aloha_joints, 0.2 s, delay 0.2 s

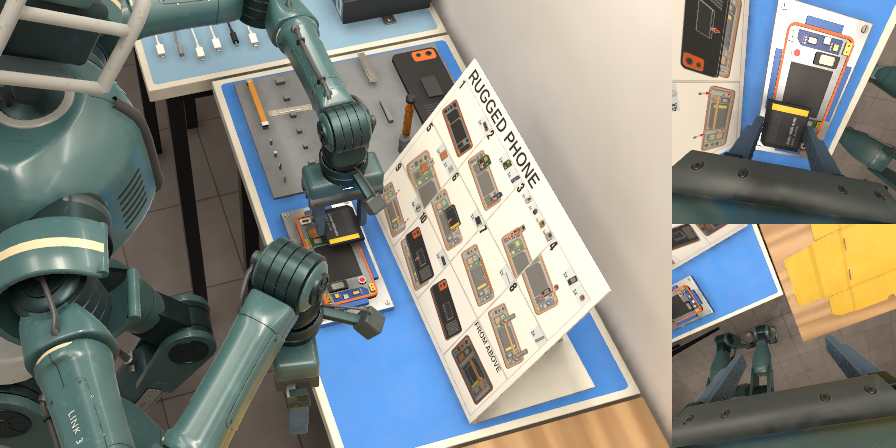R joints 104 81 -73 128 -68 113 -128, 300 -328 253, 0 0 -100, 0 -100 0, 110. L joints 78 23 -86 102 79 -92 -3, 418 44 51, 0 0 -100, -99 -15 0, 55. Torso joints 342. Base. Camera 233 -949 1360, 11 60 -79, 99 -14 2
[1.354, 0.407, -1.499, 1.776, 1.374, -1.598, -0.060, 0.50, 1.817, 1.408, -1.273, 2.227, -1.188, 1.965, -2.239, 1.00, 0.342, 0.000, 0.000, 0.000]

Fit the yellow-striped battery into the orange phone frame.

[1.341, 0.265, -1.505, 1.705, 1.352, -1.602, 0.011, 0.48, 1.817, 1.407, -1.273, 2.227, -1.187, 1.964, -2.238, 1.00, 0.342, 0.000, 0.000, 0.000]
